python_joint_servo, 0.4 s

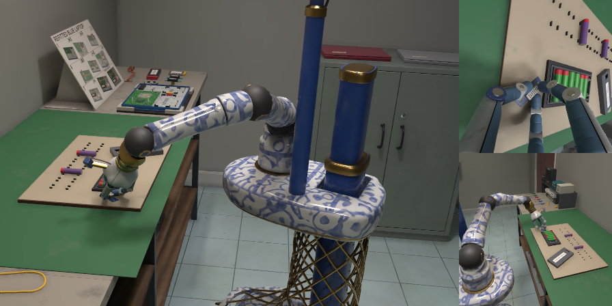R joints -101 63 -55 66 9 66 146, 364 506 31, 58 -24 -78, 2 -95 31, 12, tips 0 -14 147, 11 7 147, -12 8 147. Torso joints 503. Base. Camera -513 1597 712, 40 -84 -37, -89 -44 5
arm.servo_j([-1.758, 1.101, -0.968, 1.160, 0.164, 1.147, 2.554])
arm.gripper.move(0.012)
arm.move_thumb(0.000, -0.014, 0.147)
arm.move_index(0.011, 0.007, 0.147)
arm.move_middle(-0.012, 0.008, 0.147)
torso.move(0.503)
base.move(0.000, 0.000, 0.000)

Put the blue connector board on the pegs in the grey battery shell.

arm.servo_j([-1.759, 1.094, -0.970, 1.159, 0.162, 1.151, 2.551])
arm.gripper.move(0.005)
arm.move_thumb(0.000, -0.010, 0.145)
arm.move_index(0.009, 0.006, 0.145)
arm.move_middle(-0.010, 0.006, 0.145)
